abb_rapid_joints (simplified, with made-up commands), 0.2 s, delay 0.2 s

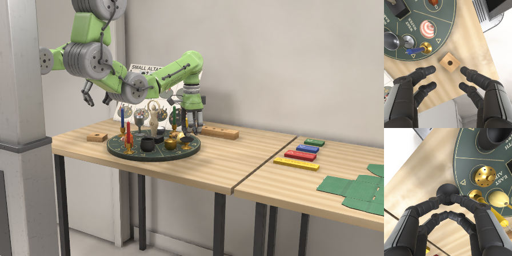R joints 9 -16 61 60 132 131 73, 480 -261 107, 1 -1 -100, 63 77 0, 7, tips 19 -11 145, 18 12 145, -18 5 143, -18 -5 143. L joints 0 -22 83 45 51 -135 21, 489 193 166, 0 -1 -100, -87 50 -1, 47, tips 18 31 146, 18 -32 147, -18 -31 147, -18 31 147. Torso joints 786. Base. Camera -887 -1064 563, 83 49 -27, 51 -86 1
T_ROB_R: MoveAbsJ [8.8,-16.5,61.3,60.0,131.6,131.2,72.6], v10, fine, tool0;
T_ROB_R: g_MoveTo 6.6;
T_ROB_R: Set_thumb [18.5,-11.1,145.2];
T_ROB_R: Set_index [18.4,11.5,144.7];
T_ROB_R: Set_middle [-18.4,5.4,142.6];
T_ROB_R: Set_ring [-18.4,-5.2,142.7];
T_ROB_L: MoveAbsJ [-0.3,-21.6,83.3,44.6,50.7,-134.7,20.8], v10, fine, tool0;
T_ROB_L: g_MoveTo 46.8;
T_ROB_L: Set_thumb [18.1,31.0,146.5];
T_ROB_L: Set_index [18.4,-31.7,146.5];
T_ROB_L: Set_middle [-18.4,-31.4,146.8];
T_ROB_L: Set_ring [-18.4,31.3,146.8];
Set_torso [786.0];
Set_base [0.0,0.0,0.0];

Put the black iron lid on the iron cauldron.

T_ROB_R: MoveAbsJ [-8.2,-21.2,62.3,66.6,127.8,137.5,85.3], v400, fine, tool0;
T_ROB_R: g_MoveTo 0.0;
T_ROB_R: Set_thumb [18.5,3.9,138.1];
T_ROB_R: Set_index [18.4,-10.3,133.7];
T_ROB_R: Set_middle [-18.4,-9.9,133.8];
T_ROB_R: Set_ring [-18.4,10.0,133.9];
T_ROB_L: MoveAbsJ [1.6,-20.3,82.3,44.1,50.1,-134.6,18.7], v40, fine, tool0;
T_ROB_L: g_MoveTo 46.9;
T_ROB_L: Set_thumb [18.1,30.9,146.5];
T_ROB_L: Set_index [18.4,-31.5,146.5];
T_ROB_L: Set_middle [-18.4,-30.5,146.0];
T_ROB_L: Set_ring [-18.4,31.3,146.9];
Set_base [0.1,-0.1,0.0];
